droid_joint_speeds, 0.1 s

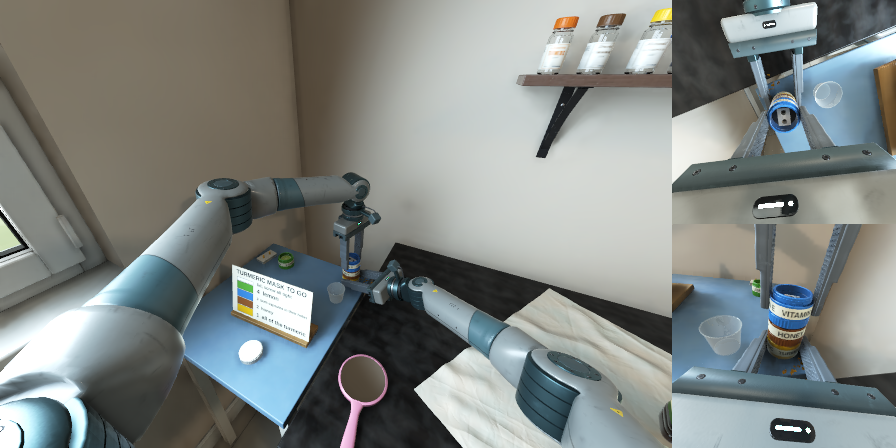R joints 67 -7 -93 42 -27 24 -87, 735 312 18, 20 92 -34, 98 -21 0, 57. L joints 91 37 -98 70 93 -84 -69, 735 314 91, 0 0 -100, -98 21 0, 57. Torso joints 618. Base. Camera 136 45 617, 76 41 -51, 48 -88 0

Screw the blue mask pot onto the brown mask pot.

[0.00, 0.00, 0.00, 0.00, 0.00, 0.00, 0.00, 0.64, -0.01, -0.02, 0.01, -0.03, -0.01, -0.03, -2.03, 0.63, 0.001, 0.000, 0.000, 0.00]
